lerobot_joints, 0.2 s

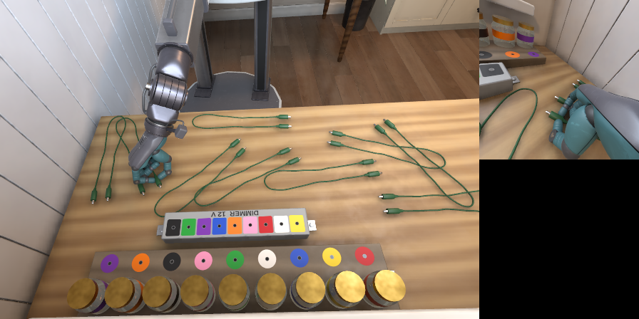R joints -3 77 176 -30 -47 77, 814 -15 -4, 23 18 -96, 60 -80 -1, 0, tips 18 37 104, 19 57 103, 7 32 71, -8 28 65, -17 31 56. Torso joints 609. Base. Camera 1112 265 582, -55 -11 -83, -13 99 -5
{"j1.pos": -2.5, "j2.pos": 77.2, "j3.pos": 176.2, "j4.pos": -29.9, "j5.pos": -46.6, "j6.pos": 76.6, "grip.pos": 0, "thumb_x.pos": 18.0, "thumb_y.pos": 36.6, "thumb_z.pos": 103.9, "index_x.pos": 19.0, "index_y.pos": 57.4, "index_z.pos": 103.2, "middle_x.pos": 6.7, "middle_y.pos": 31.7, "middle_z.pos": 71.3, "ring_x.pos": -7.8, "ring_y.pos": 28.2, "ring_z.pos": 64.9, "little_x.pos": -16.6, "little_y.pos": 31.1, "little_z.pos": 56.3, "t1.pos": 608.7, "forward.pos": 0.0, "left.pos": 0.0, "turn_left.pos": 0.0}

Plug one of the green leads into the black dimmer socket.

{"j1.pos": -2.5, "j2.pos": 78.5, "j3.pos": 173.4, "j4.pos": -30.3, "j5.pos": -47.5, "j6.pos": 74.2, "grip.pos": 0, "thumb_x.pos": 19.3, "thumb_y.pos": 51.3, "thumb_z.pos": 94.0, "index_x.pos": 22.5, "index_y.pos": 43.9, "index_z.pos": 94.5, "middle_x.pos": 6.6, "middle_y.pos": 31.6, "middle_z.pos": 71.2, "ring_x.pos": -7.9, "ring_y.pos": 28.0, "ring_z.pos": 63.6, "little_x.pos": -16.3, "little_y.pos": 31.4, "little_z.pos": 56.6, "t1.pos": 608.6, "forward.pos": 0.0, "left.pos": 0.0, "turn_left.pos": 0.0}
